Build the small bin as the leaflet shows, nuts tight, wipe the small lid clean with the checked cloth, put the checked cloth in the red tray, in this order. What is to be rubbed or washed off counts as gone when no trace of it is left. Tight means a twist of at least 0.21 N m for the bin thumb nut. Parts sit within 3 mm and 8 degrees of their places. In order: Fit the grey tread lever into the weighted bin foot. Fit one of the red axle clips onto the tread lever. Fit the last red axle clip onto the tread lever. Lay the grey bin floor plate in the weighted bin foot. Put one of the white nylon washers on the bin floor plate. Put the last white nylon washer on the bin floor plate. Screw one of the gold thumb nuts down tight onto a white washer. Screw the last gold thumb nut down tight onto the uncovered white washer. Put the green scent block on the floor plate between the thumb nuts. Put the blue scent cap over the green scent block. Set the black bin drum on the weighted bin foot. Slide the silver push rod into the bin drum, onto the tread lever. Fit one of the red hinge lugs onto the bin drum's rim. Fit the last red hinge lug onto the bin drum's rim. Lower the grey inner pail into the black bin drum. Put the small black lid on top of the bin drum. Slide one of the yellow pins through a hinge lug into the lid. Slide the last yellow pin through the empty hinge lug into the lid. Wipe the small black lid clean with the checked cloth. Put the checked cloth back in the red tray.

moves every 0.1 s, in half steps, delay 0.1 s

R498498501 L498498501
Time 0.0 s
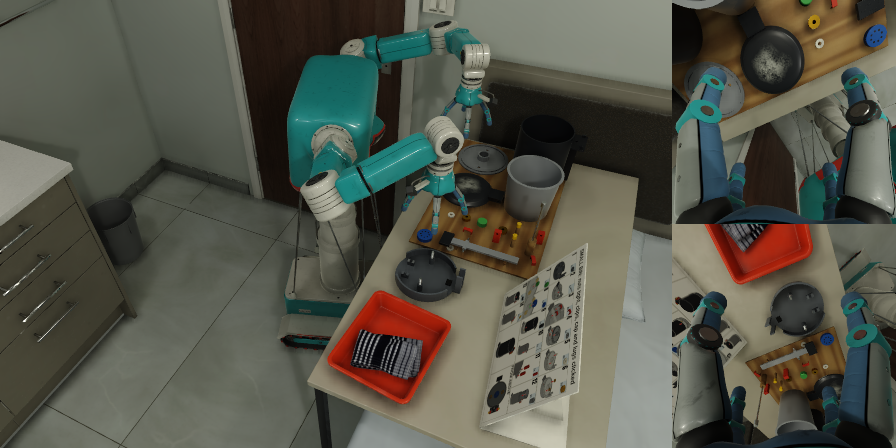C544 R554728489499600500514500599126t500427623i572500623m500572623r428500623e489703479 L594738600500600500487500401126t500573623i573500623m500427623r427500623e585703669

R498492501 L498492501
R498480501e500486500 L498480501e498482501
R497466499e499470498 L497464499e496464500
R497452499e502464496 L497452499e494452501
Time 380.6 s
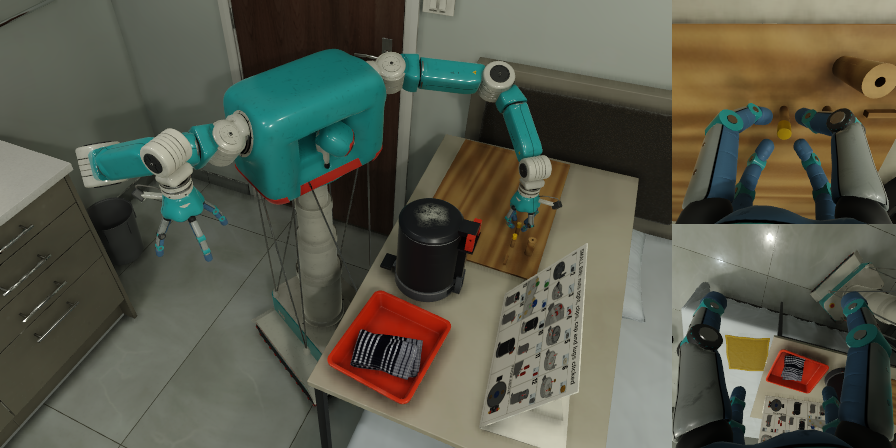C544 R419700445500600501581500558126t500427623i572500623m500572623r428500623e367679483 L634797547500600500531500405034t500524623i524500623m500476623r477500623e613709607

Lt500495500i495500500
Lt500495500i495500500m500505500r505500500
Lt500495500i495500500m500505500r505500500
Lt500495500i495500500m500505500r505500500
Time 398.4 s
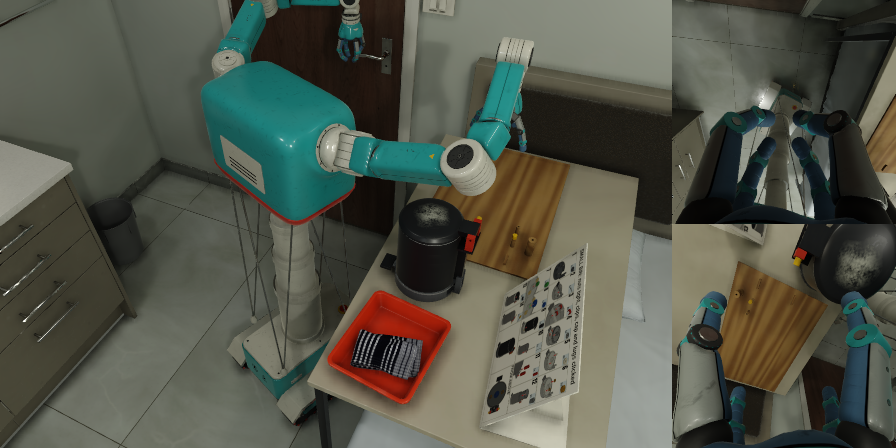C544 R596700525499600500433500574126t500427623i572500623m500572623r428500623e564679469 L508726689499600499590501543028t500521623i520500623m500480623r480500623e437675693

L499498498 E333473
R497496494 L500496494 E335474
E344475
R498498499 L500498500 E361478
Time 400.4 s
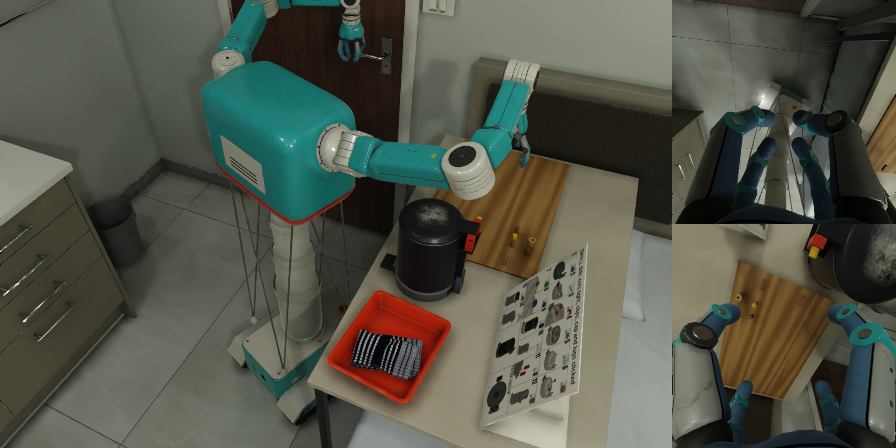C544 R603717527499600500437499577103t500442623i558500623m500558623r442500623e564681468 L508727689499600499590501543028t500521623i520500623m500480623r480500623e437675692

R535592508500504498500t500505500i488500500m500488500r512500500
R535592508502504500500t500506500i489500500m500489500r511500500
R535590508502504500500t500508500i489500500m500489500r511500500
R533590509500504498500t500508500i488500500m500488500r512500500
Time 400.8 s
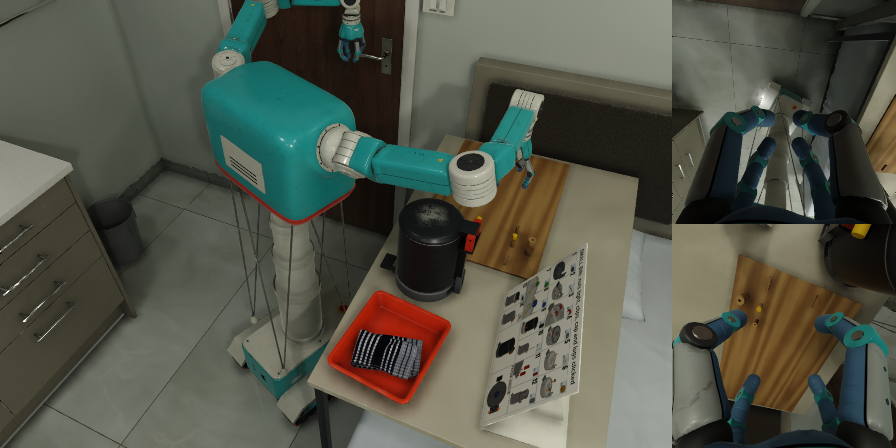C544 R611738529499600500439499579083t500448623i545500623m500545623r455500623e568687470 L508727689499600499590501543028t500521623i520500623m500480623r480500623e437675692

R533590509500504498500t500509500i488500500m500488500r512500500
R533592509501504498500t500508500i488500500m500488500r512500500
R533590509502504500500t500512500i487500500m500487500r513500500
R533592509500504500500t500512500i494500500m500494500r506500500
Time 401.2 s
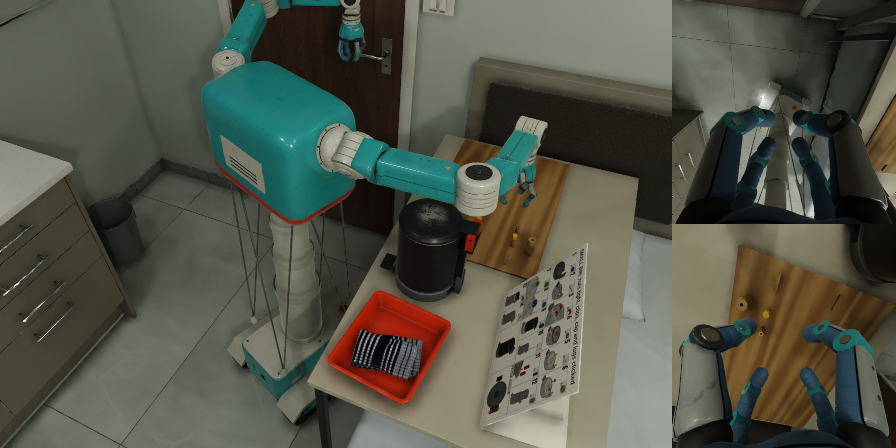C544 R618758531500600500441500581059t500459623i531500624m500532624r469500624e572698474 L508727689499600499590501543028t500521623i520500623m500480623r480500623e437675692

R531592509500506498500t500512500i494500500m500494500r506500500
R528590508i497500499m500497499r503500499
R524578507501504498500t500509497i484500494m500484494r516500494
R517564504501506498500t500503500i499500500m500499500r501500500
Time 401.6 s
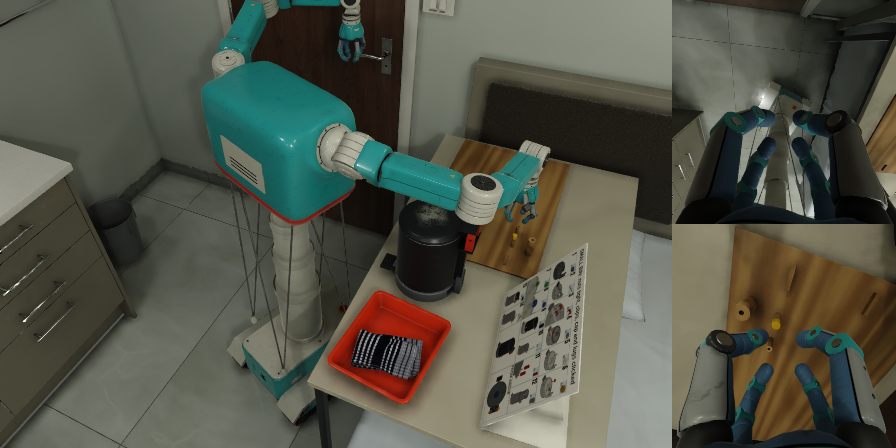C544 R625779532500600500444500583039t500472623i524500623m500524623r476500623e576711480 L508727689499600499590501543028t500521623i520500623m500480623r480500623e437675692

R511536502t500508498i491500497m500490497r510500497
R502510500t500515494i482500491m500482491r518500491
R498496500500500500500t500501500i501500500m500501500r499500500
R498496499t500495503i510500504m500510504r489500504
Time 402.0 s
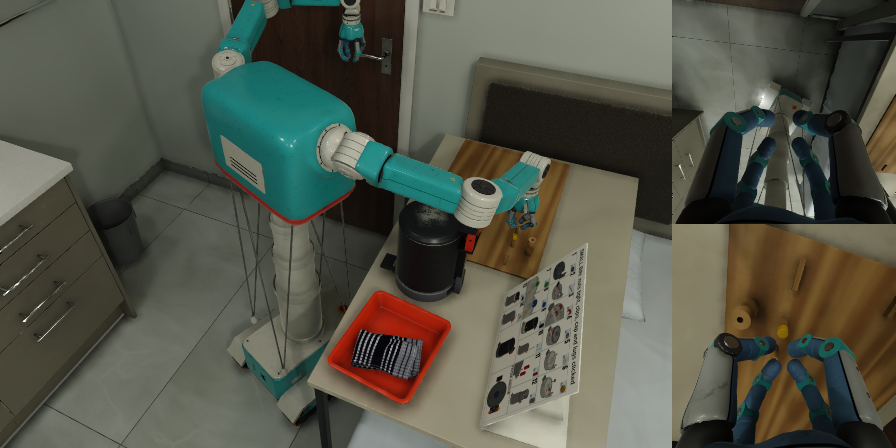C544 R627786533500600500446500584012t500484619i510500618m500509618r491500618e577716483 L508727689499600499590501543028t500521623i520500623m500480623r480500623e437675692

Rt500492504i515500506m500515506r485500506
Rr491500503
Rt500499500
R498494499
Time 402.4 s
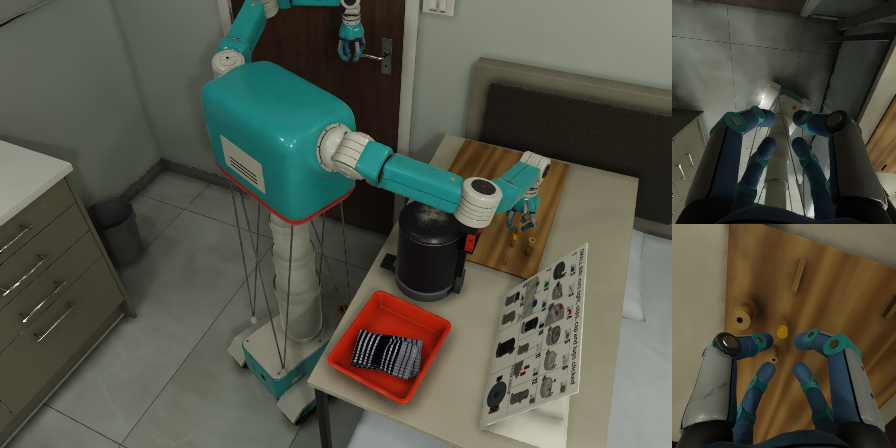C544 R627786533500600500446500584032t500477623i523500623m500523623r477500623e577716483 L508727689499600499590501543028t500521623i520500623m500480623r480500623e437675692

hold
hold
hold
R500516498
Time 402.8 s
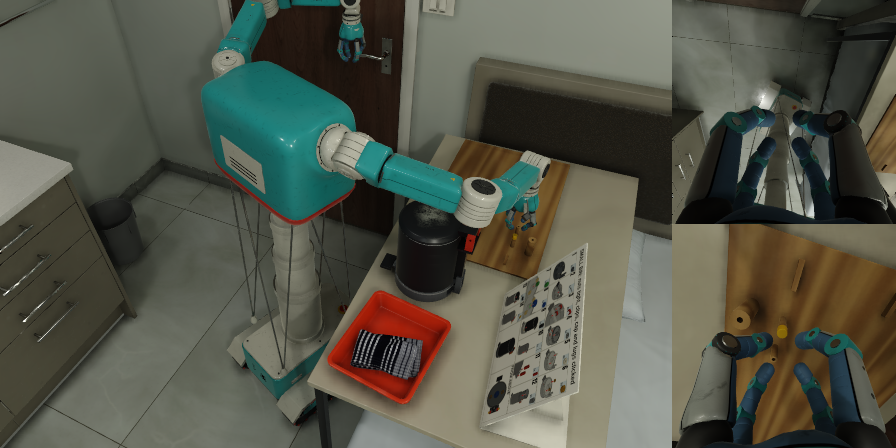C544 R627785533500600500446500584034t500476623i523500623m500523623r477500623e577716483 L508727689499600499590501543028t500521623i520500623m500480623r480500623e437675692

R502536500
R502544500
R502542500
R500534498
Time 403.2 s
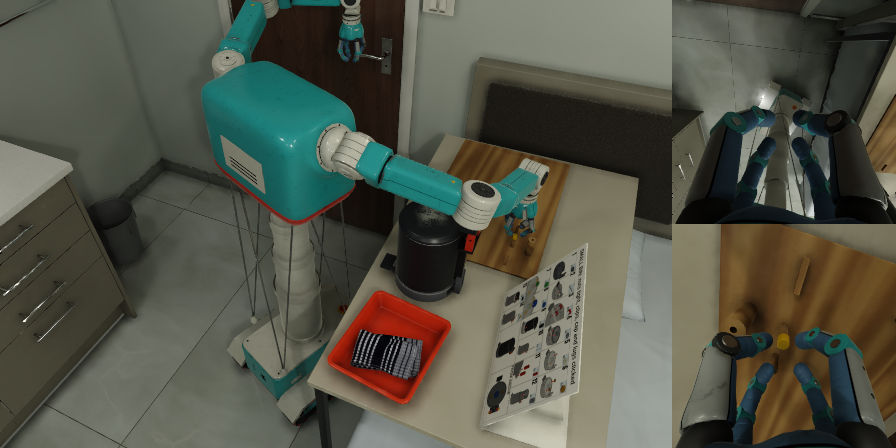C544 R627793533500600500446500584034t500476623i523500623m500523623r477500623e577719484 L509727689499600499590501543028t500521623i520500623m500480623r480500623e437675692

R498524499
R498512499 L498496499
hold
R500498500
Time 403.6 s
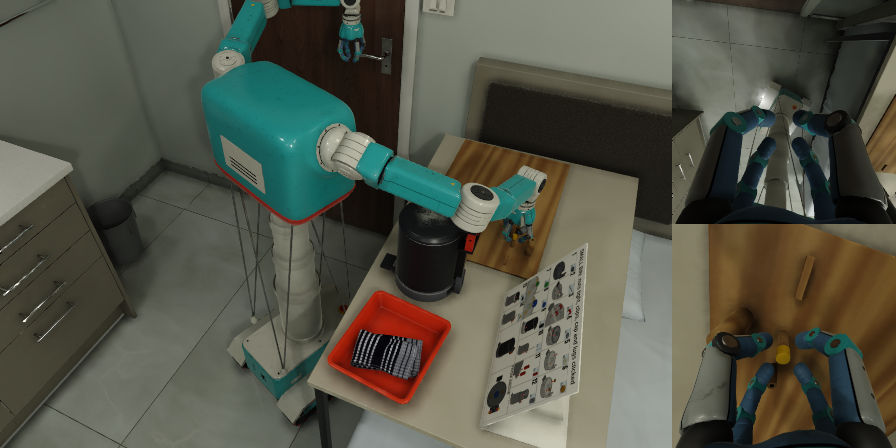C544 R627798532500600500446500584034t500476623i523500623m500523623r477500623e576723485 L508727689499600499590501543028t500521623i520500623m500480623r480500623e437675692

Rt500504500i496500500m500496500r504500500
Ri495500500m500495500r505500500
Rt500505500i495500500m500495500
Rt500505500i495500500m500495500r505500500
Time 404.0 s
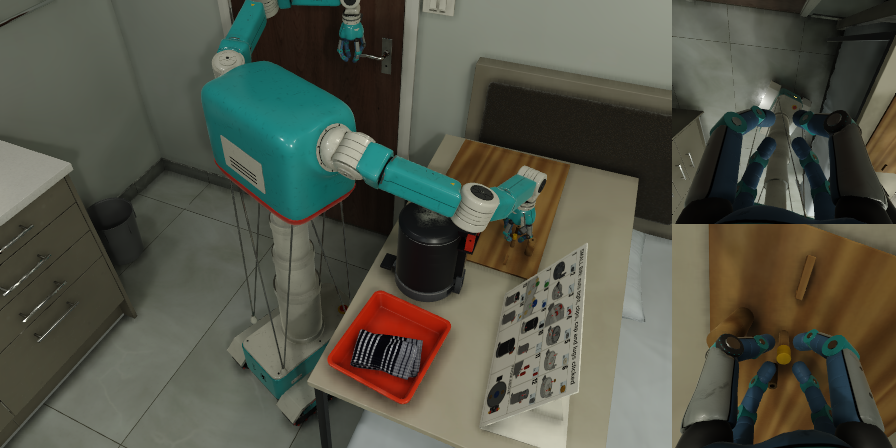C544 R627798533500600500446500584027t500480623i520500623m500520623r480500623e576723485 L508726689499600499590501543028t500521623i520500623m500480623r480500623e437675692

Rt500505500i495500500m500495500r505500500
Rt500505500i495500500m500495500r505500500
Rt500505500i495500500m500495500r505500500
Rt500505500i495500500m500494500r505500500
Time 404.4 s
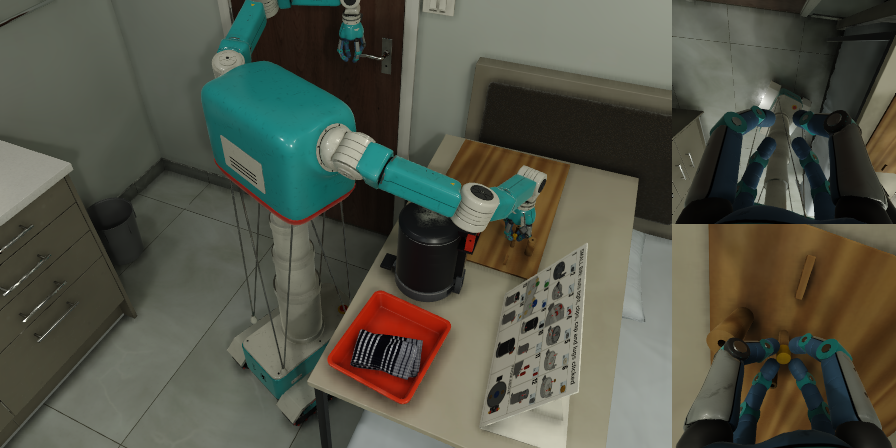C544 R627798533500600500446500584016t500486623i515500623m500515623r485500623e576723485 L508726689499600499590501543028t500521623i520500623m500480623r480500623e437675692

Rt500505500i495500500m500494500r505500500
Rt500501500i494500500m500496500r506500500
Rt500503498i494500497m500494497r506500497
Rt500509494i486500491m500485491r514500491
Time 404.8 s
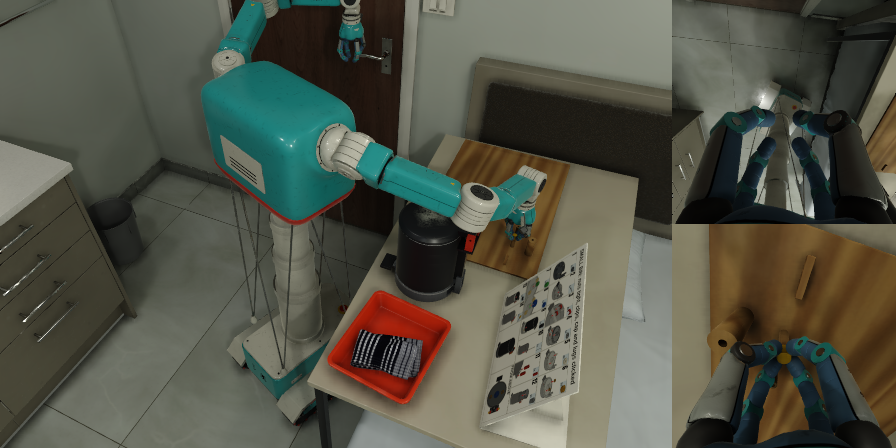C544 R627798533500600500446500584011t500488624i512500625m500512625r488500625e576723485 L508726689499600499590501543028t500521623i520500623m500480623r480500623e437675692

Rt500515491i479500485m500478485r521500485
Rt500516491i478500485m500477485r522500485
Rt500515491m500478485
hold
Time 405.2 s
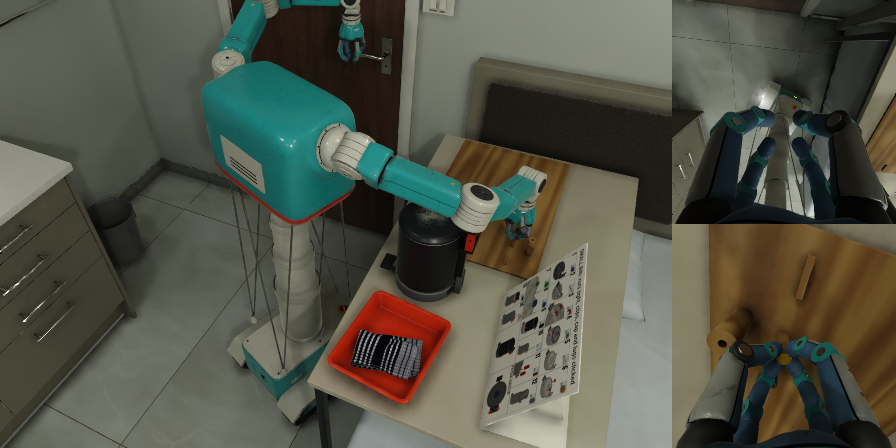C544 R627798533500600500446500584008t500490623i511500623m500511623r489500623e576723485 L508726689499600499590501543028t500521623i520500623m500480623r480500623e437675692

hold
R498472499
R498448499
R500438498
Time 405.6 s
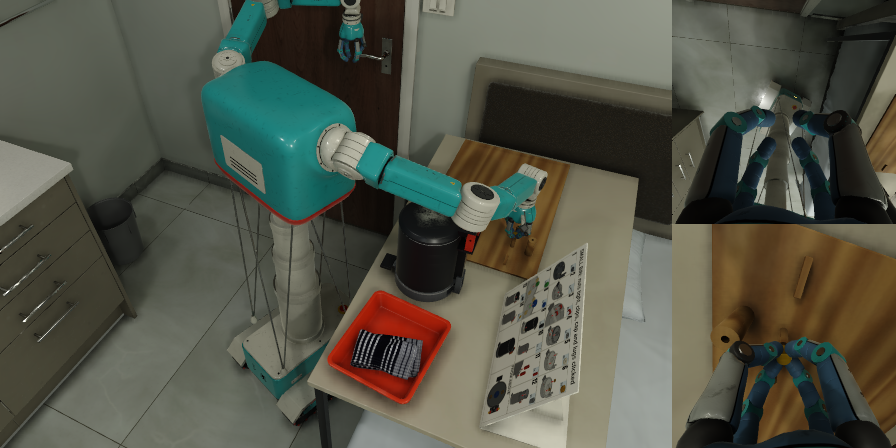C544 R627793533500600500446500584008t500490622i511500623m500511623r489500623e577720484 L508726689499600499590501543028t500521623i520500623m500480623r480500623e437675692

R498444499
R500464500
R500486500
hold
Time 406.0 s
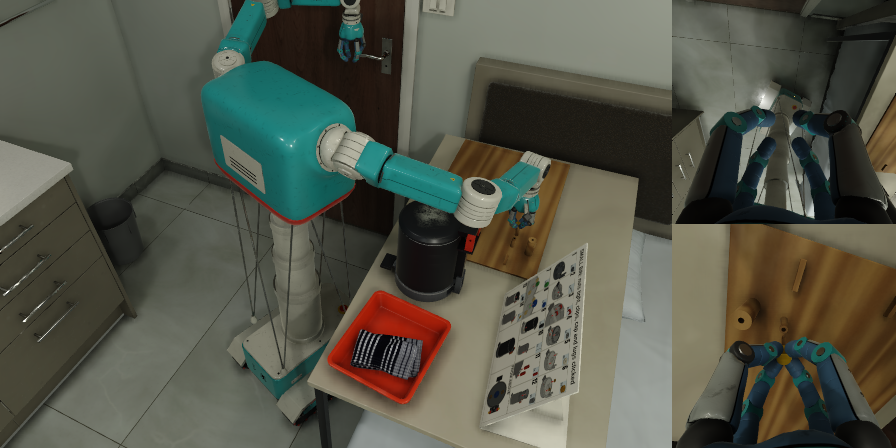C544 R627786533500600500446500584008t500490622i511500623m500511623r489500623e577716483 L508726689499600499590501543028t500521623i520500623m500480623r480500623e437675692

hold
hold
R500468498
R500434498
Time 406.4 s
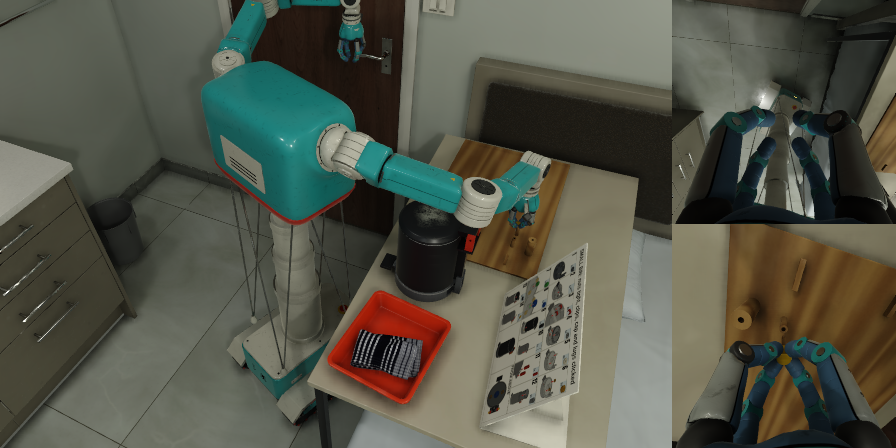C544 R627784533500600500446500584008t500490622i511500623m500511623r489500623e577715483 L508727689499600499590501543028t500521623i520500623m500480623r480500623e437675692

R498410499
R498404499
R498414499
R500436498
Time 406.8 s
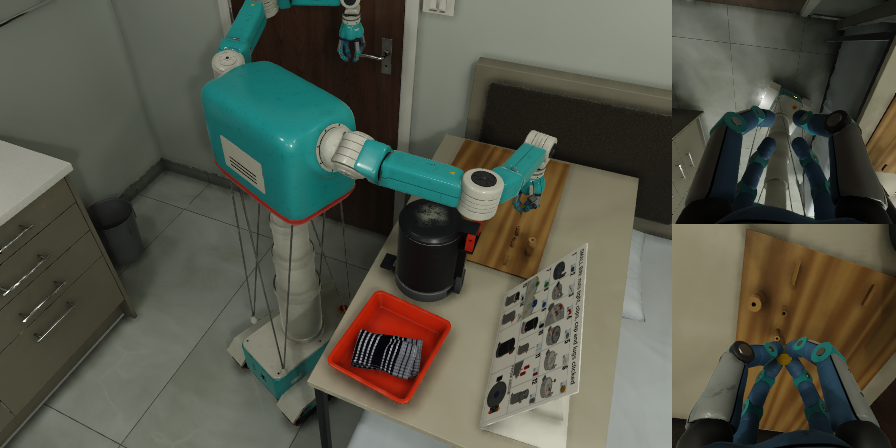C544 R627767533500600500446500584008t500490622i511500623m500511623r489500623e577708481 L508726689499600499590501543028t500521623i520500623m500480623r480500623e437675692

R500466500
R500488498
hold
hold
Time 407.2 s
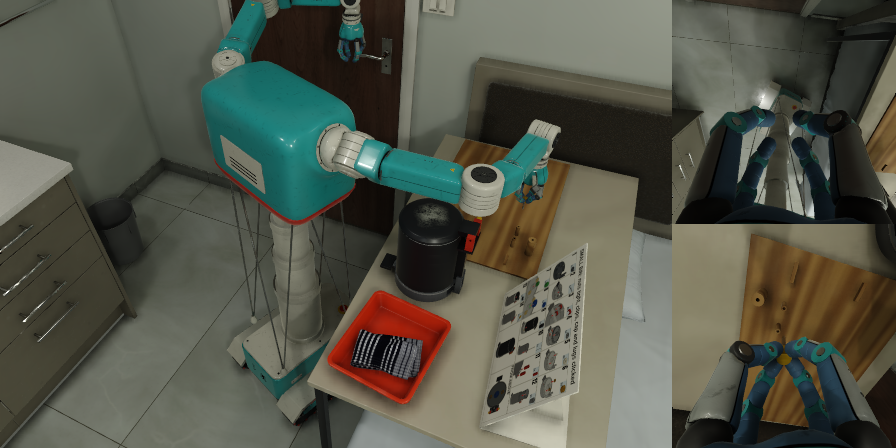C544 R627761533500600500446500584008t500490622i511500623m500511623r489500623e577705481 L508726689499600499590501543028t500521623i520500623m500480623r480500623e437675692

B500501497
B500501489
B500500477
R497496497 L499496496 B500500465
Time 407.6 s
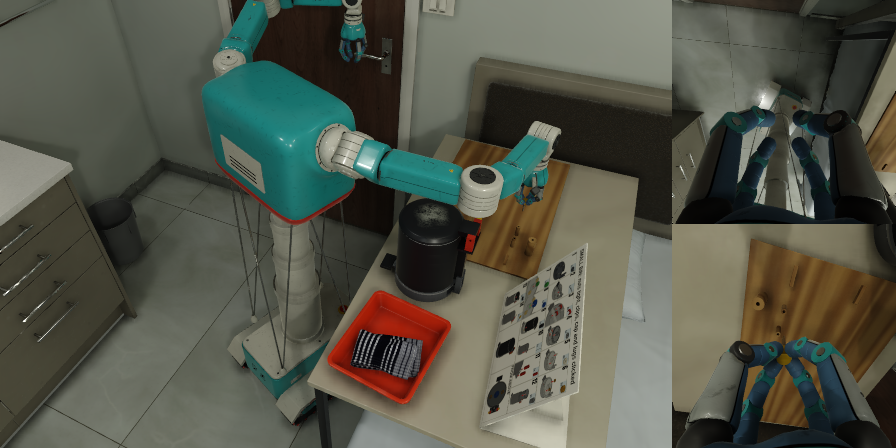C544 R627761530500600500447500585008t500490622i511500623m500511623r489500623e576705479 L511727689499600499591501541028t500521623i520500623m500480623r480500623e438675693

R498496494 L501496496 B500499455
B500497446
B500496438
R499498498 B501494430
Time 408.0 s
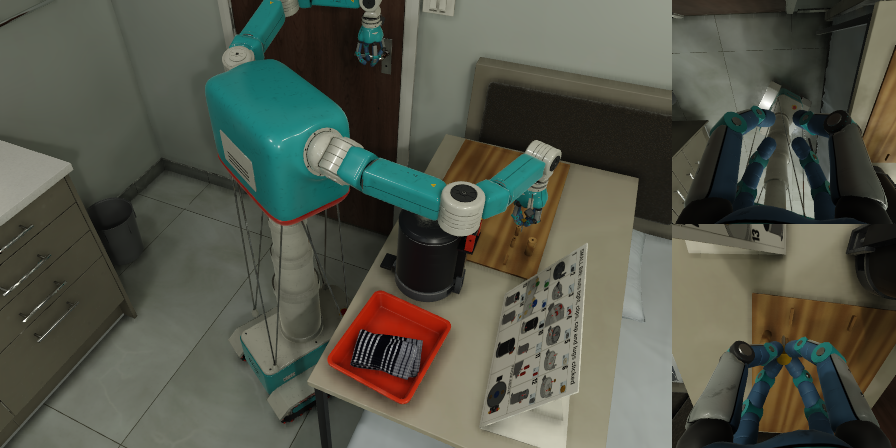C544 R619761506500600500460500592008t500490622i511500623m500511623r489500623e563705465 L527726680499600499596501528028t500521623i520500623m500480623r480500623e454675694

L499498498 B501492427
R499498498 L501498497 B501489426
B501487425
B501485428
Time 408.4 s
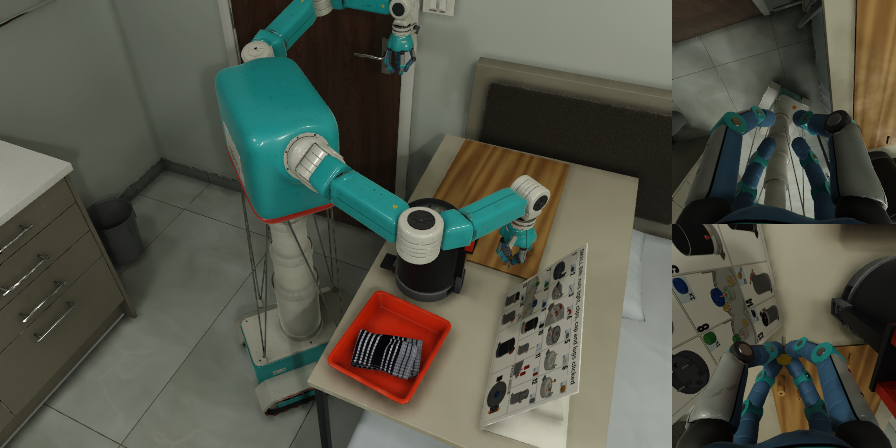C544 R601761472500600500482500598008t500490622i511500623m500511623r489500623e538705446 L551727662499600500600501505028t500521623i520500623m500480623r480500623e482675693

B501482432
B501479438
Ri479499486r521499486 B501477445
Ri479499486r521499486 B501475456
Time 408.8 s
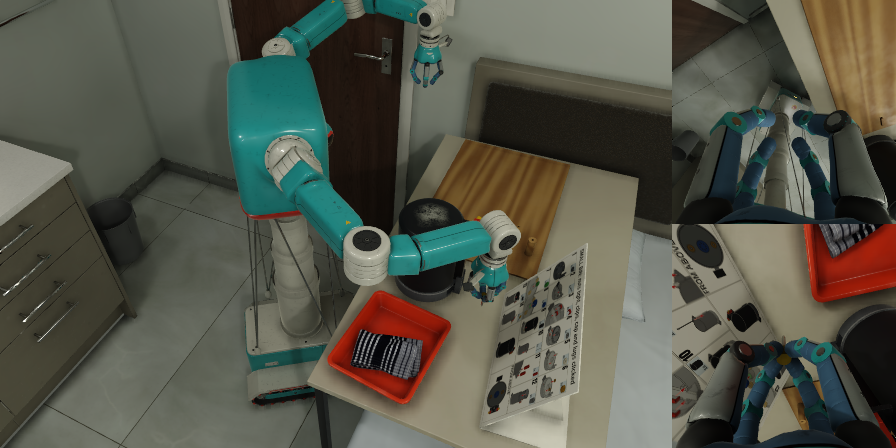C544 R578761445500600500503500600008t500490622i511500623m500511623r489500623e509705432 L569726642499600500599501484028t500521623i520500623m500480623r480500623e510675686

Ri479499486r521499486 B500473464
R502498501i479499486r521499486 B500471474
Ri479499486r521499486 B499470482
Ri479499486r521499486 L497496500
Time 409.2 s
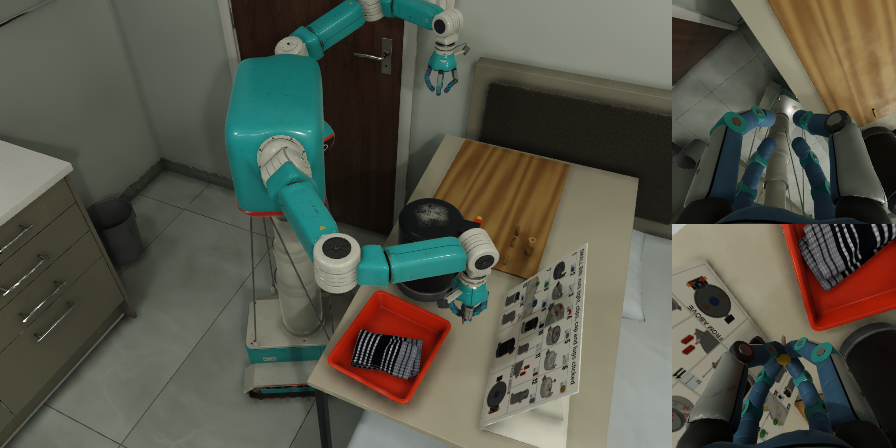C544 R565761434500600500514500599008t500490622i511500623m500511623r489500623e494705428 L578727630499600500596501474028t500521623i520500623m500480623r480500623e525675680

R499496502i479499486r521499486
Ri479499486r521499486 L496498502
Ri479499486r521499486
Ri479498486r521498486
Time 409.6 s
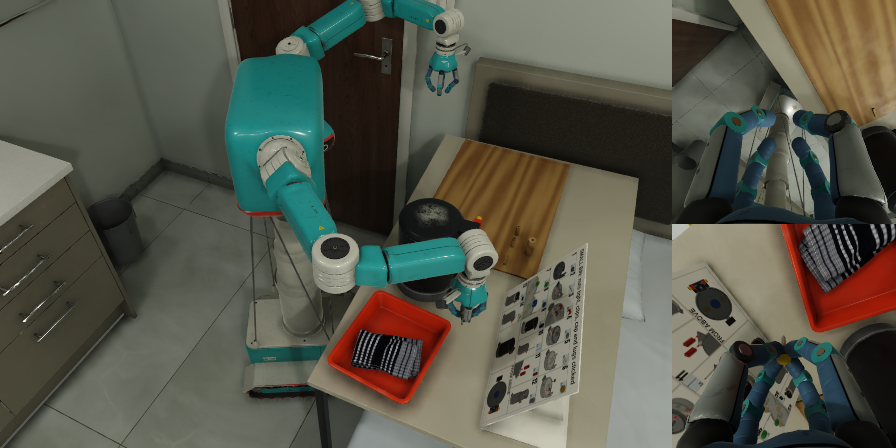C544 R566761434500600500514500599008t500490622i511500623m500511623r489500623e493705428 L578727630499600500596501474028t500521623i520500623m500480623r480500623e526675679

Ri479498486r521498486
R499496502i479498486r521498486
Ri479498486r521498486
Ri479498486r521498486
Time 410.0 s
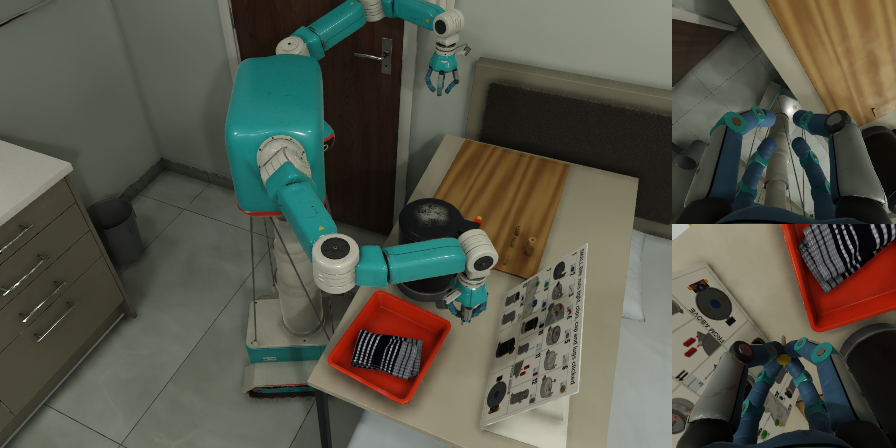C544 R566761434500600500514500599008t500490622i511500623m500511623r489500623e494705428 L578727630499600500596501474028t500521623i520500623m500480623r480500623e526675680

Ri479498486r521498486
R499494502505500496500i479498486r521498486 B500500500
R499486509524496488500i479498486r521498486
R502476521543492479500i479498486r521498486
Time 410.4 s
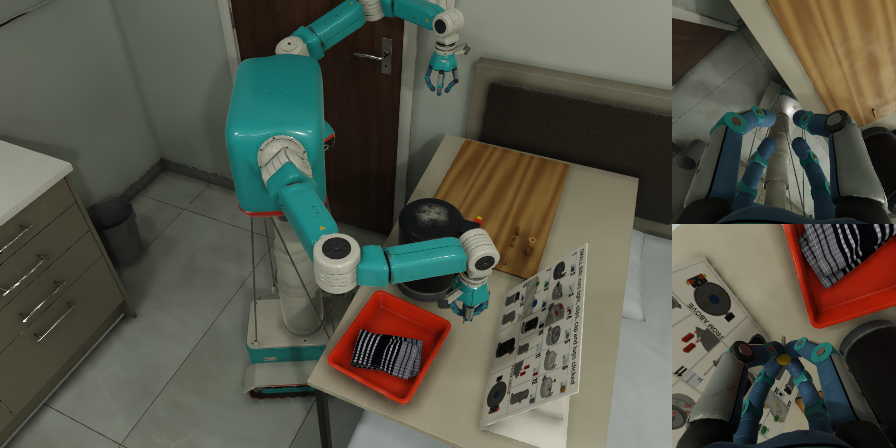C544 R568760436503600504512495599008t500490622i511500623m500511623r489500623e494705428 L578726632499600500597501475028t500521623i520500623m500480623r480500623e526675680

R496472529552492474500i479498486r521498486 L495496496
R495474536553492472500i479498486r521498486 L494494495
R503478547554492470500i479498486r521498486
R511484553554492470500i479498486r521498486
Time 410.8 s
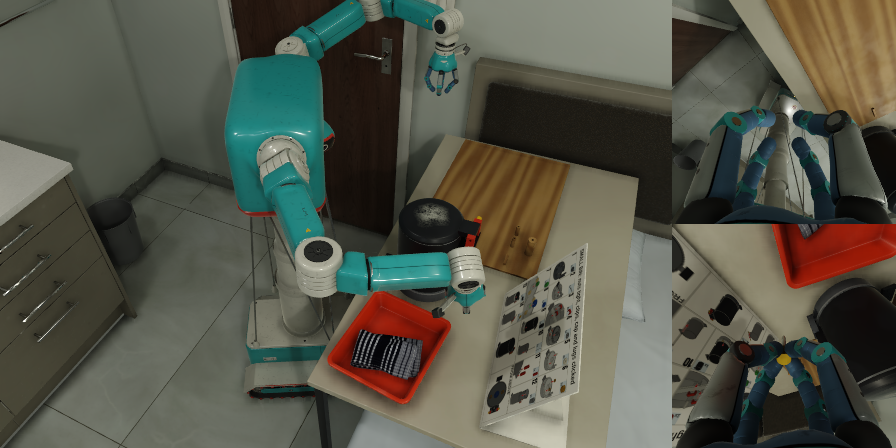C544 R567755443520589541503458591008t500489622i511500623m500511623r489500623e486704425 L578726630499600500597501474028t500521623i520500623m500480623r480500623e526675679

R509486556551494471500i479498486r521498486
R506486556552494469500i479498486r521498486 L494496501
R506488556551494468500i479498486r521498486 L495496504
R510492554551494468500i479498486r521498486
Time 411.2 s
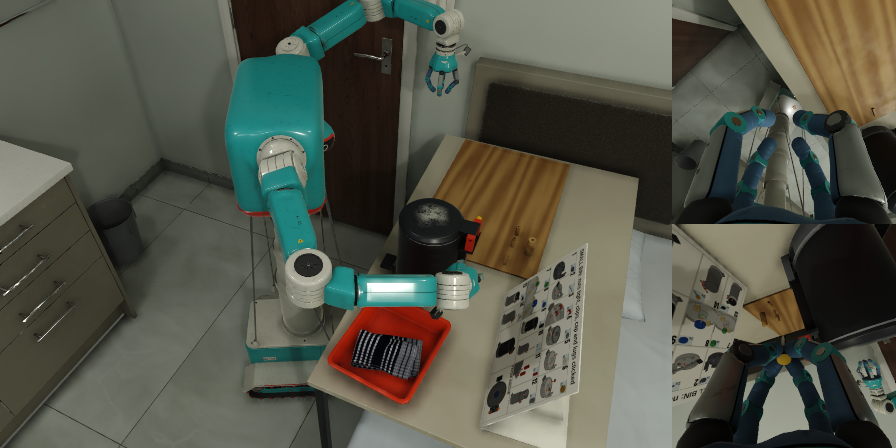C544 R569752456535560572486428568008t500489623i511500623m500511623r489500623e480711424 L578726630499600500596501474028t500521623i520500623m500480623r480500623e526675679

R509496551551496468500i479498486r521498486e491598519
R507502545551498468500i479498486r521498486
R503510537551498468500i479498486r521498486
R501514526545498469500i479498486r521498486 L497496500
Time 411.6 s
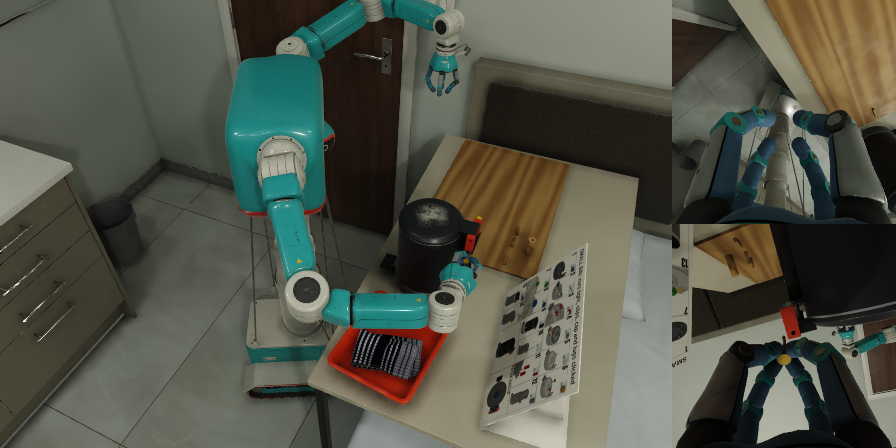C544 R572751467543520588465414536008t500489623i511500623m500511623r489500623e478731428 L578727630499600500596501474028t500521623i520500623m500480623r480500623e526675679

R501510513526498482500i479498486r521498486
R499502504509500494500i479498486r521498486
Ri479498486r521498486
Ri479498486r521498486
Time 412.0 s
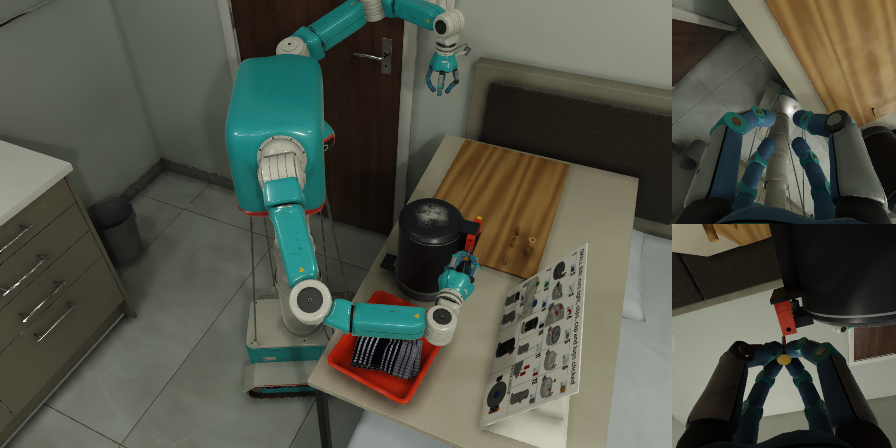C544 R572753469544500590455414522008t500489623i511500623m500511623r489500623e478744434 L578727630499600500596501474028t500521623i520500623m500480623r480500623e526675680

R498498503i479498486r521498486
R496500512504500498500i479498486r521498486
R493500520507502498500i479498486r521498486
R495498514i479498486r521498486
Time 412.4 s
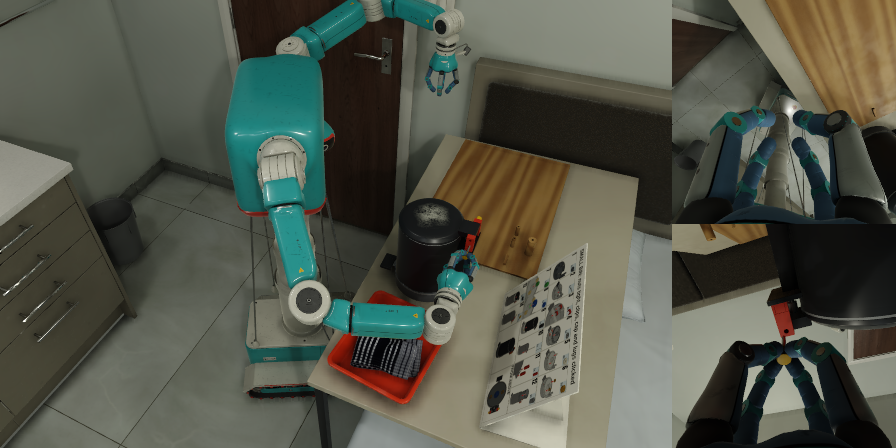C544 R572753471544498590454413520008t500489623i511500623m500511623r489500623e478745435 L578727630499600500596501474028t500521623i520500623m500480623r480500623e526675680

Ri479498486r521498486
R500498500i479497486r521497486
Ri479497486r521497486
Ri479497486r521497486
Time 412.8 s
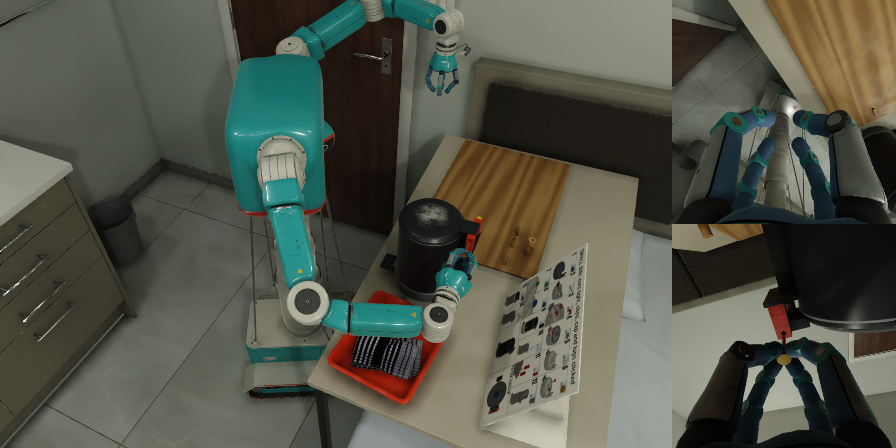C544 R572753472545497589454413520008t500489623i511500623m500511623r489500623e477746435 L578727630499600500596501474028t500521623i520500623m500480623r480500623e526675680

Ri479497486r521497486
R499498502i479497486r521497486
R501498506498498499500i479497486r521497486
R503496510i479497486r521497486
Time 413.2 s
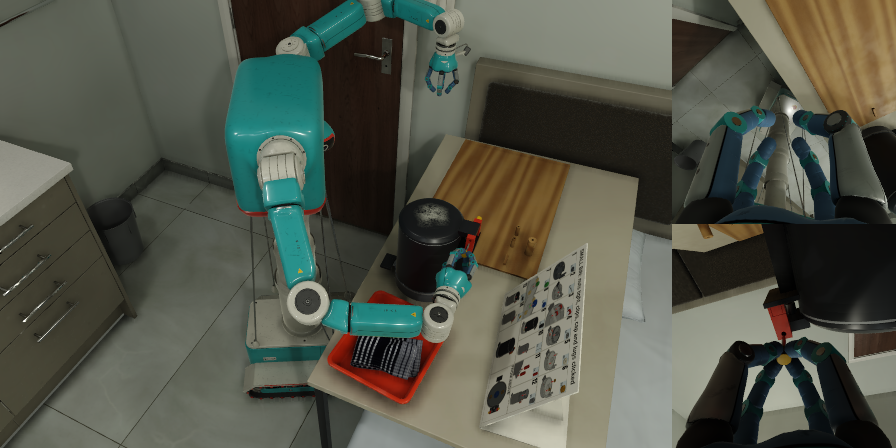C544 R572753473544497589454413520008t500489623i511500623m500511623r489500623e477746435 L578727630499600500596501474028t500521623i520500623m500480623r480500623e526675680

R503496512i479497486r521497486
R505498514499500502500i479497486r521497486
R505498514i479497486r521497486
R505496514500500500500i479497486r521497486
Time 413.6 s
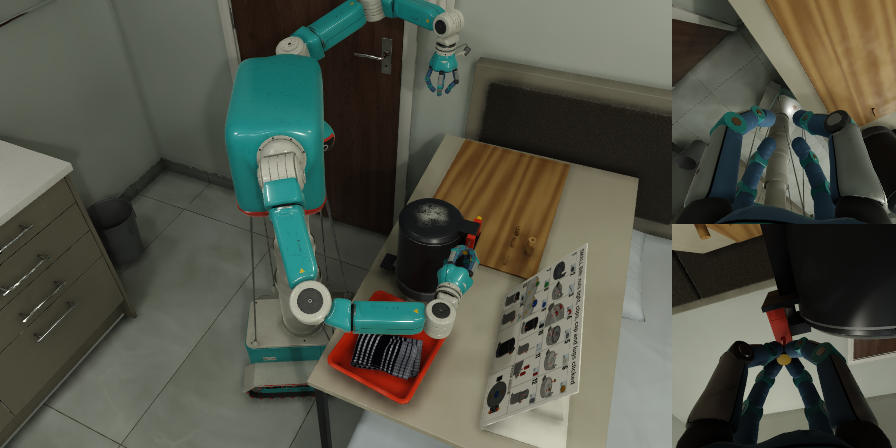C544 R573753475544498590454414520008t500489623i511500623m500511623r489500623e478746435 L578727630499600500596501474028t500521623i520500623m500480623r480500623e526675680

R504498515i479497486r521497487
R504498515i479497486r521497487
R505498514i479497486r521497487
R503498510i479497486r521497487
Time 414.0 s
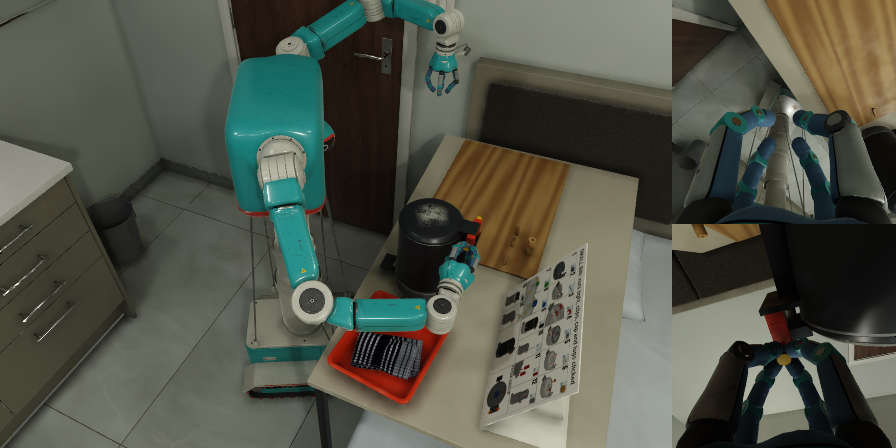C544 R574753478544497590454414520008t500489622i511500623m500511623r489500623e479747436 L578727630499600500596501474028t500521623i520500623m500480623r480500623e526675680

R501498506i479497486r521497487
Ri479497486r521497487
Ri479497486r521497487
Ri479497486r521497487
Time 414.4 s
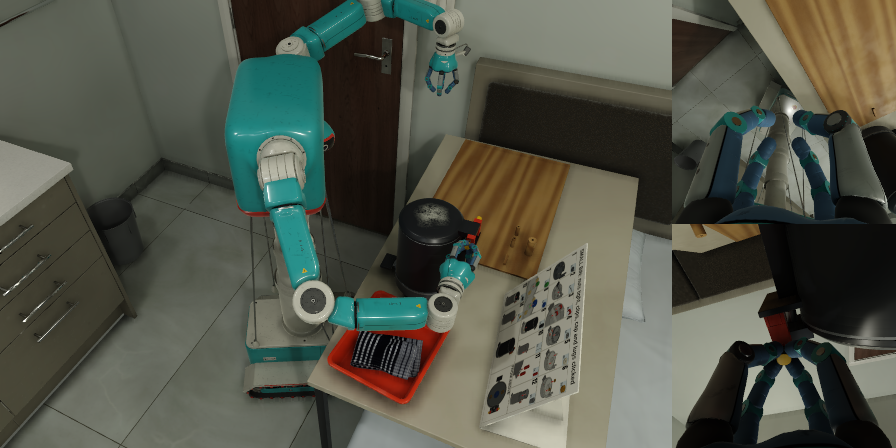C544 R575753479544497590454414520008t500490622i511500623m500511623r489500623e480747436 L578727630499600500596501474028t500521623i520500623m500480623r480500623e526675680

R499498504i479497486r521497487
R503498510i479497486r521497487
R504498515i479497486r521497487
R505498516497500500500i479497486r521497487
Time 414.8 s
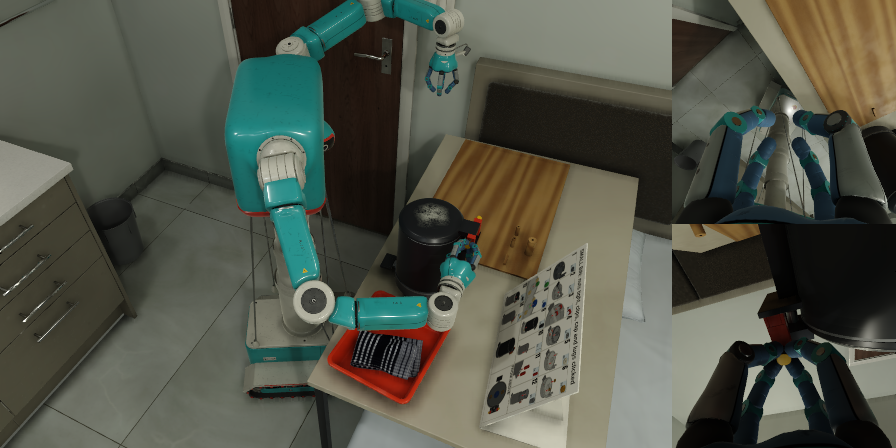C544 R575753480544497590454414520008t500490622i511500623m500511623r489500623e480747437 L578727630499600500596501474028t500521623i520500623m500480623r480500623e526675680

R503498512i479497486r521497487
R501498508i479497486r521497487
Ri479497486r521497487
R499500504500500500500i479497486r521497487
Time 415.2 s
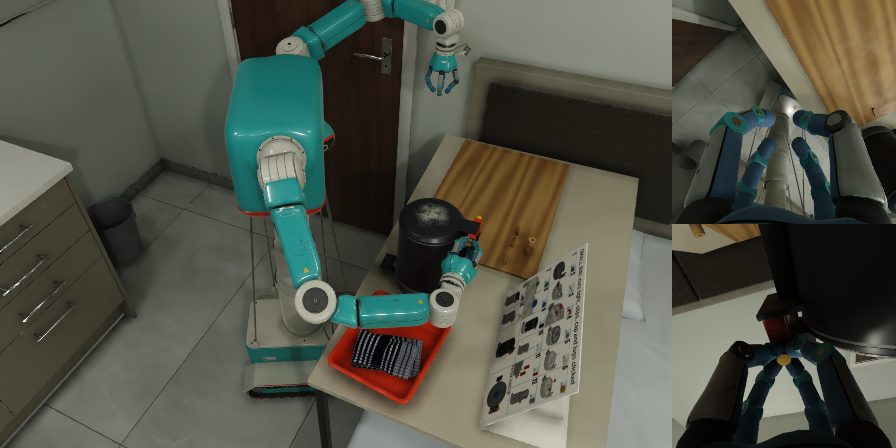C544 R576753482544498590454414521008t500490622i510500623m500511623r489500623e481747437 L578727630499600500596501474028t500521623i520500623m500480623r480500623e526675680

R498500503i480498487m500479486r520498487
Rt500507497i490498495m500489495r510498495
Rt500499500i500500501m500500501r500500501
Rt500498500i502500500m500501500r499500500
Rt500497499i503500499m500502499r498500499
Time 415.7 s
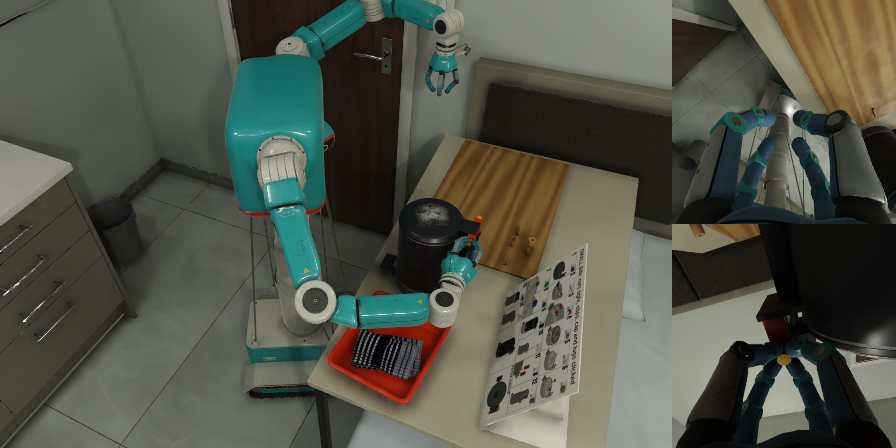C544 R576753482544498590454414521009t500489623i511500623m500512624r488500623e481747437 L578727630499600500596501474028t500521623i520500623m500480623r480500623e526675680

Rt500497500i504500499m500503499r497500499
Rt500493500i508500500m500508499r493500499
Rm500509500r492500500
Rt500495500m500506500r494500500
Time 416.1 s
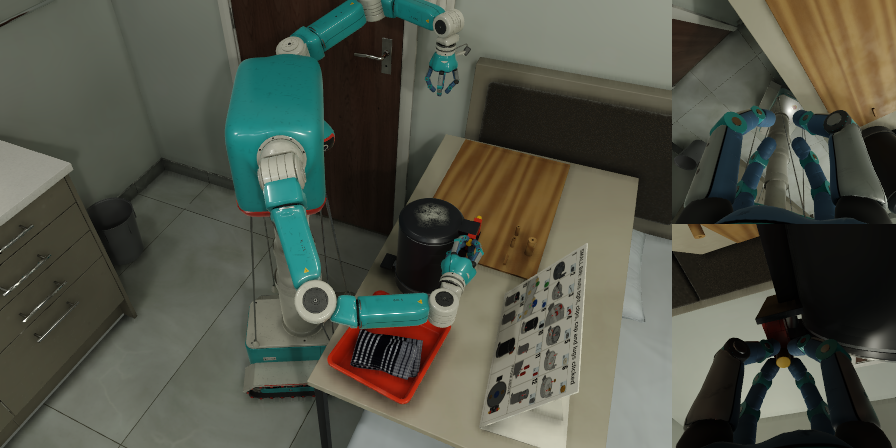C544 R576753482544498590454414521017t500485623i515500623m500515623r484500623e481747437 L578727630499600500596501474028t500521623i520500623m500480623r480500623e526675680

Rm500502500r497500500
hold
R494496491i501500500r501500500
R486496475
